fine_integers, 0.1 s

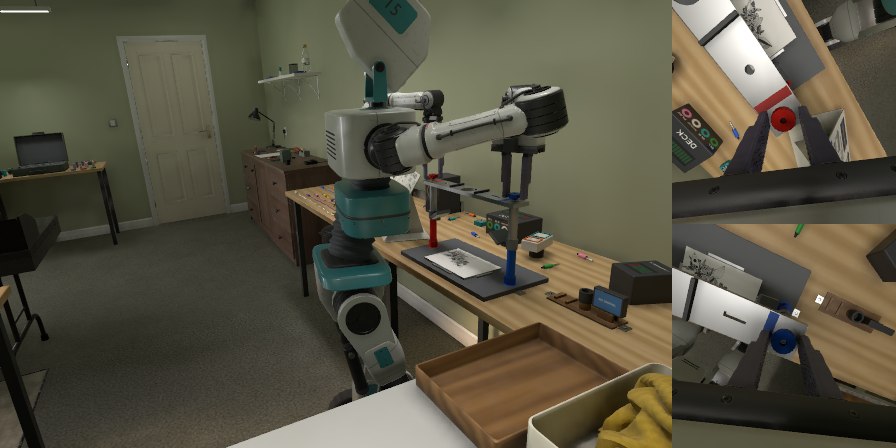R 420 -140 273, 1 1 -100, 49 -87 0, 41. L 327 230 273, 0 0 -100, -98 21 0, 41. Base. Camera -240 -1207 576, 13 95 -29, 98 -16 -7
41982,-14007,27286,-30371,-7902,-114,4063,32678,22967,27296,-19713,24434,-66,4066,0,0,0

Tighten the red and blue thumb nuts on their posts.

41973,-13996,27303,-29572,-10484,-111,4063,32648,22932,27298,-21775,22617,-68,4066,0,1,1
